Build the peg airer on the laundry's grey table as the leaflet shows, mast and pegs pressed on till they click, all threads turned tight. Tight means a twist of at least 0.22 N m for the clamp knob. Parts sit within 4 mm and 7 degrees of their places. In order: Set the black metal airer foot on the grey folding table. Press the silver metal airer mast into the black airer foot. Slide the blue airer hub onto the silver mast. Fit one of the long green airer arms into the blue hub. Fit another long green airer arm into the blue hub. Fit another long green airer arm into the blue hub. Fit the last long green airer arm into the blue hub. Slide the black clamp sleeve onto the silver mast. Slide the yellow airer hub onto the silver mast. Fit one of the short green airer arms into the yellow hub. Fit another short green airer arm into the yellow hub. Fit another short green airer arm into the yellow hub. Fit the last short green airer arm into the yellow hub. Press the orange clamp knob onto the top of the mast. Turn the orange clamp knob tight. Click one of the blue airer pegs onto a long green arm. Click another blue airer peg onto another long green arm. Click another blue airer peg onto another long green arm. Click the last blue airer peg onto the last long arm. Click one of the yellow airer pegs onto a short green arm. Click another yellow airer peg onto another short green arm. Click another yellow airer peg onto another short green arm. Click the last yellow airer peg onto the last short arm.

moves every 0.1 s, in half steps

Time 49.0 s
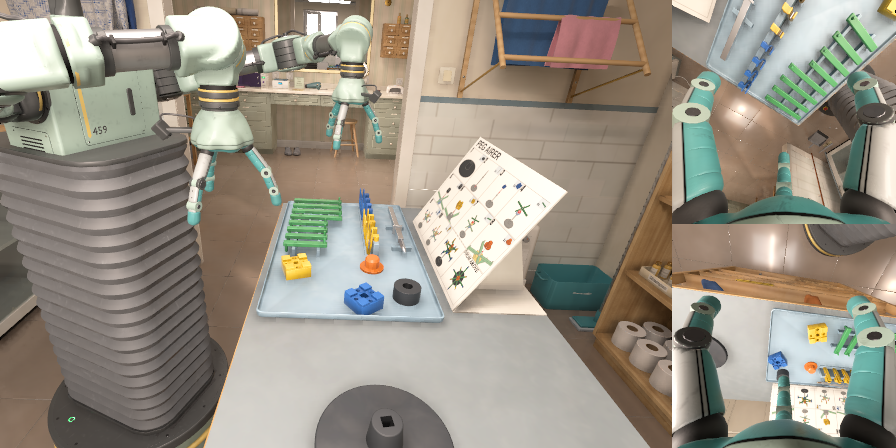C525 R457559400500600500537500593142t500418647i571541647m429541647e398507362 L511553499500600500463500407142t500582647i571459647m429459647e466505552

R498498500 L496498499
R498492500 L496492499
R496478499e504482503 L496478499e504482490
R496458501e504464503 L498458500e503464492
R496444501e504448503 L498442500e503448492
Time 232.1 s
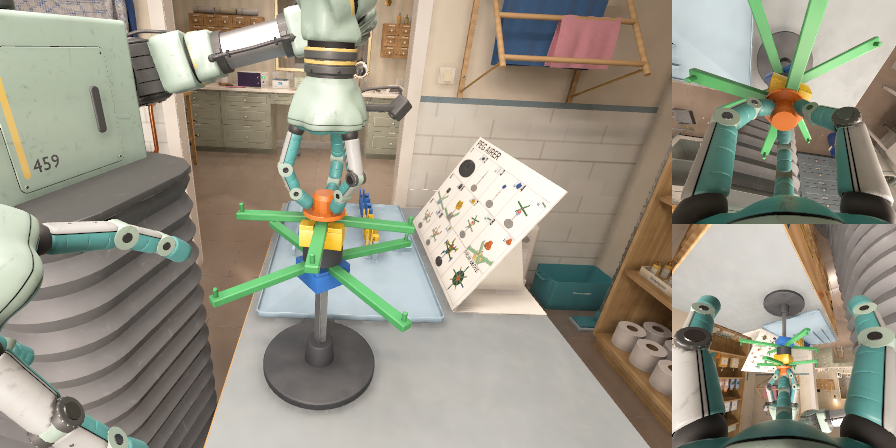C525 R461549303530582549447471580142t500418647i571541646m429541646e387514234 L499543366500600501567501426027t500521646i518490647m480489646e501488436

L497498504500628502500
L497498504500628502500
L497498504500628502500
L497498504498628502500
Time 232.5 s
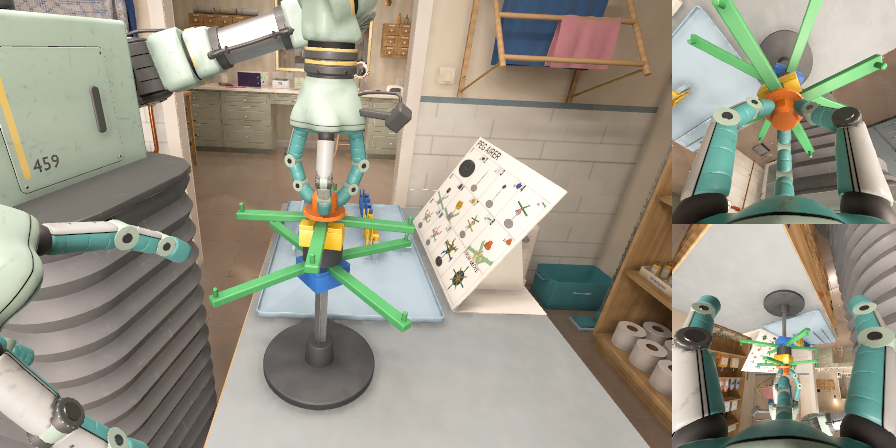C525 R461549303530581549447471580142t500418647i571541646m429541646e387514234 L499543366500600501487501401027t500521646i518490647m480489646e500484436

L497498504498628502500
L497498504498628500500
L497498504500628500500
L497498504500628500500
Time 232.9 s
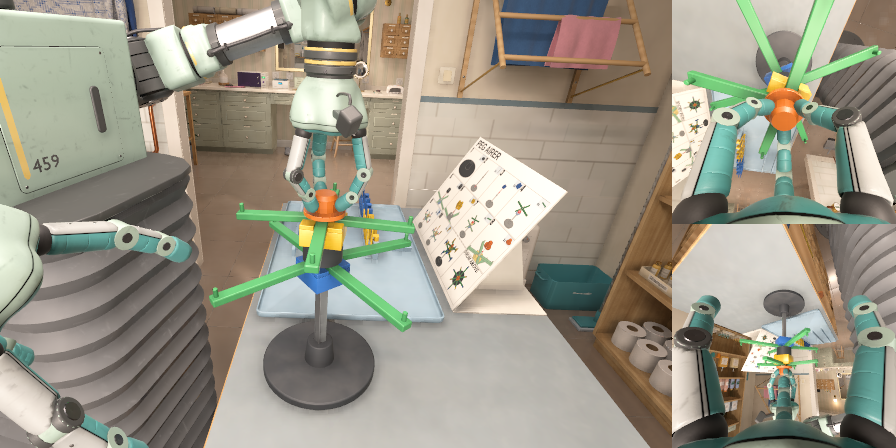C525 R461549303530582549447471580142t500418647i571541646m429541646e387514234 L499543366500600500422500438027t500521646i518490647m481489646e499481436

L497498504500628500500
L497498504500628502500e499496496
L497498504500628502500
L497498504500628500500
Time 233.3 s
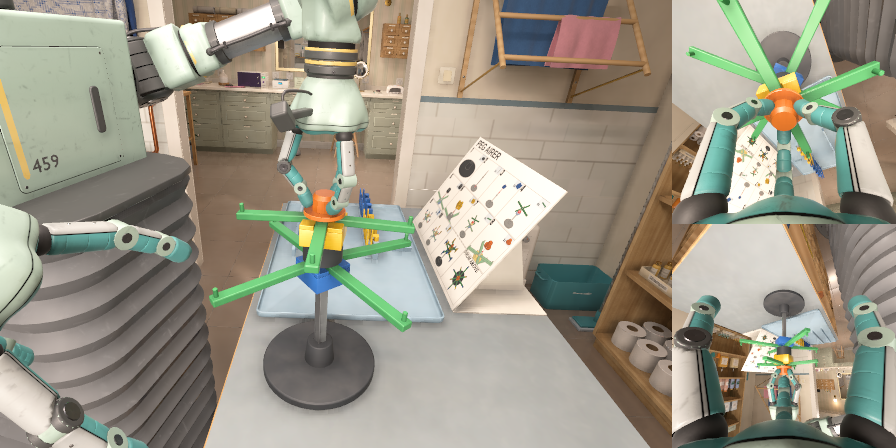C525 R461549303530581549447471580142t500418647i571541646m429541646e387514234 L499543366499600501400499500027t500521646i518490647m481489646e498480436

L497498504500622500500
L497498504500586500500
hold
L497498504500514500500
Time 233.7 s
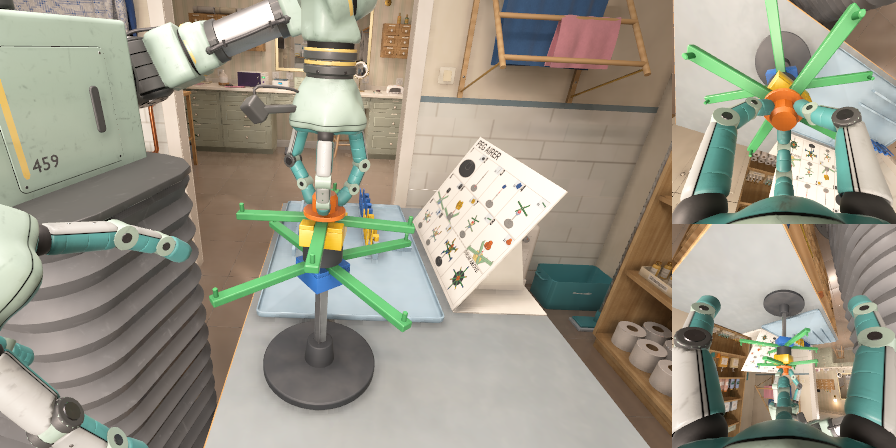C525 R461549303530581549447471580142t500418647i571541646m429541646e387514234 L499543366500600501415499553027t500521646i518490647m480489646e497478436

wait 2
Lt500491496i488508494m512506495
Lt500497499i496503499m504502499
Lt500501500i501500500m499500500
Lt500502500i502499500m498499500
Lt500503500i503499500m497498500
Lt500504500i503498500m497498500
hold
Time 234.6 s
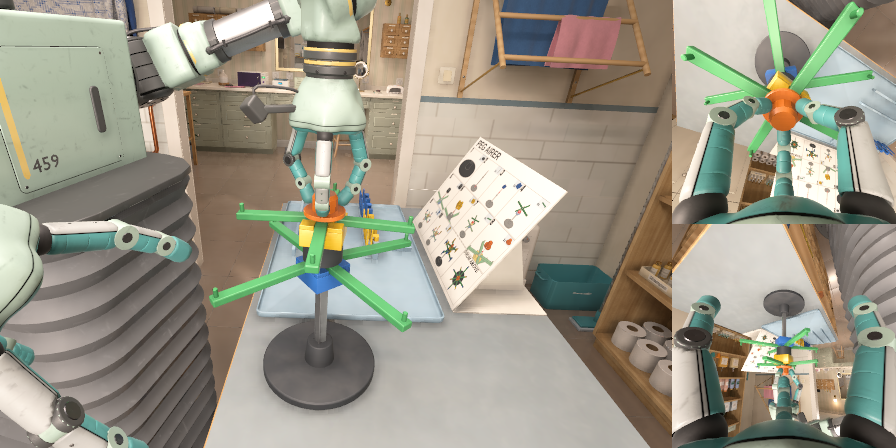C525 R461549303530582549447471580142t500418647i571541646m429541646e387514234 L499543366500600501416499554034t500525646i521488647m477487646e497478436

Li503498500m499500500
Lt500501500
Lt500501500
hold
Lt500501500
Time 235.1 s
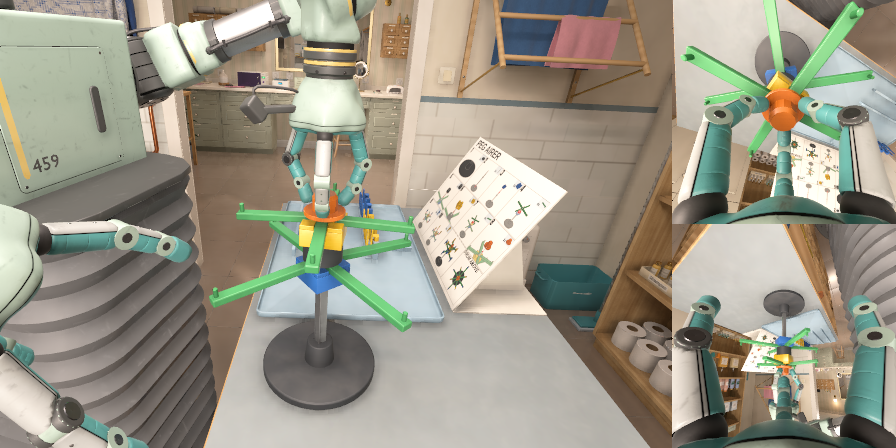C525 R461549303530581549447471580142t500418647i571541646m429541646e387514234 L499543366500600501416499554039t500527646i524486647m476487646e497478436

L498496502500494500500
L498496502500458500500m500499500
L498496502500416500500
L499498504500386498500
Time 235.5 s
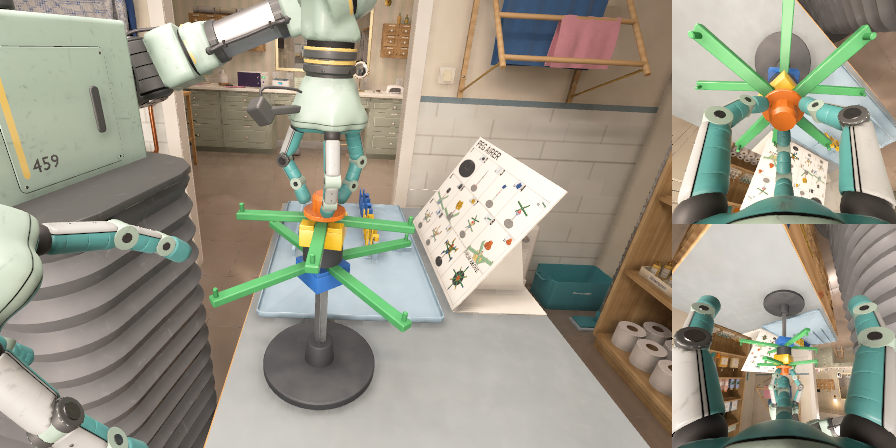C525 R461549303530581549447471580142t500418647i571541646m429541646e387514234 L499543366499600501404499527040t500528646i524486647m476486646e498479435

L499498504500374498500
L499498504500372498500
L497498504500370500500
L497498504500370500500
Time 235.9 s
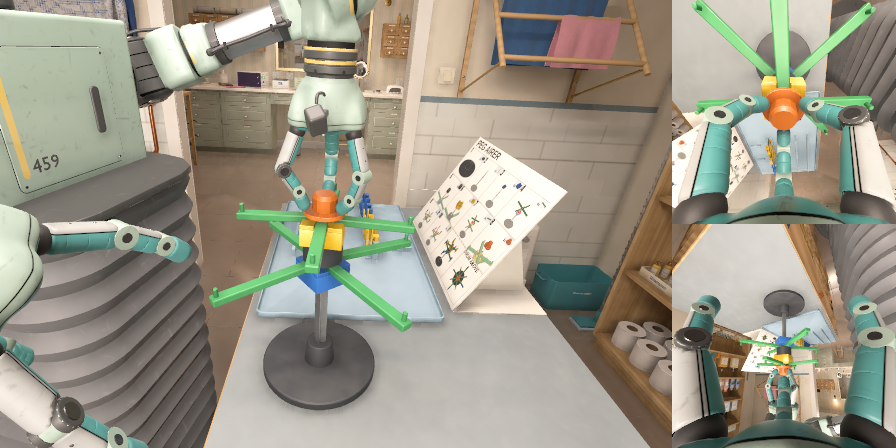C525 R461549303530582549447471580142t500418647i571541646m429541646e387514234 L499543366499600501412500452040t500528646i524486647m476486646e498480436

L498498502500370498500
L497498504500370498500e509522497
L498498502500372498500
L497498504500372498500
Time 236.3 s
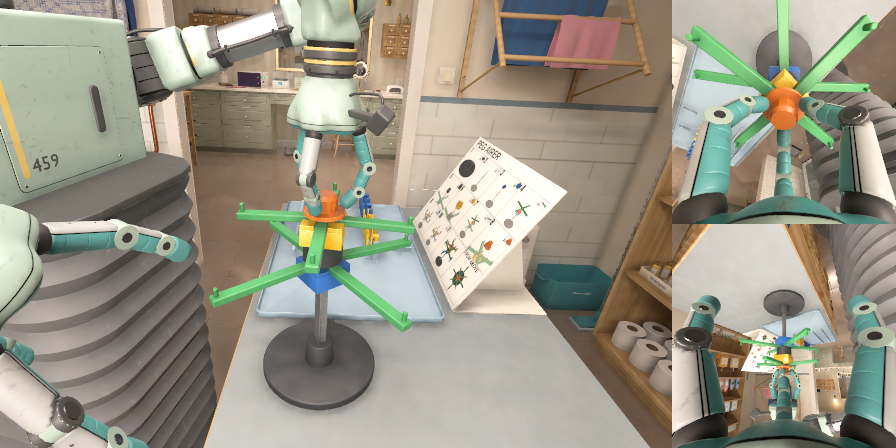C525 R461549303530581549447471580142t500418647i571541646m429541646e387514234 L499543366500600501462501407040t500528646i524486647m476486646e499483436

L497498504500372498500
L497498504500370500500
L500496502500370500500
L498498502500370500500
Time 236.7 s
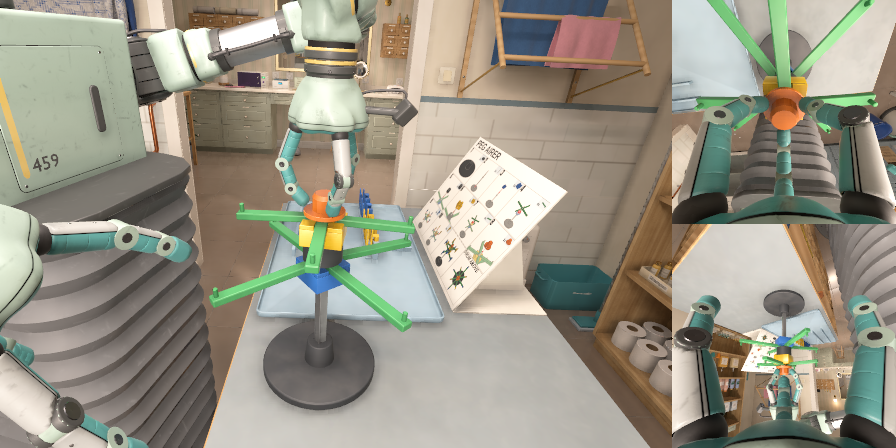C525 R461549303530582549447471580142t500418647i571541646m429541646e387514234 L499543366499600501547501412040t500528646i524486647m476486646e500487436

L498498502500370498500
L497498504500372498500e507526493
L497498504500372498500
L497498504500372500500
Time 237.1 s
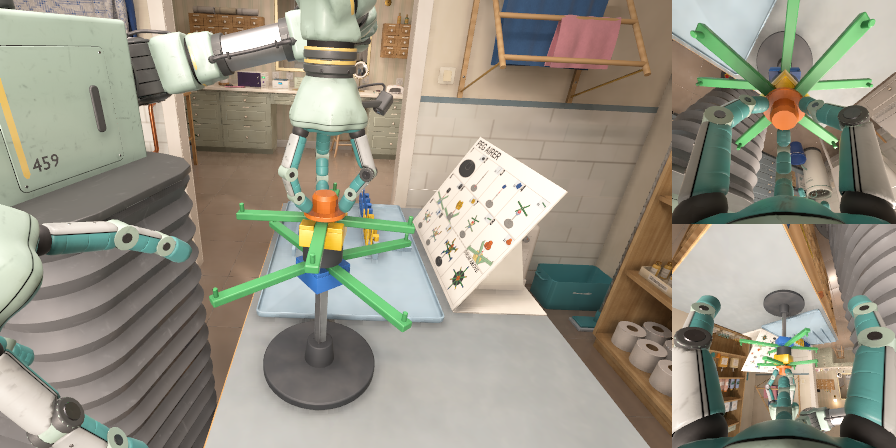C525 R461549303530582549447471580142t500418647i571541646m429541646e387514234 L499543366500600500595500470040t500528646i524486647m476486646e501490436

L497498504500370500500
L500498502500370500500
L500498502502370498500
L498498502502372498500
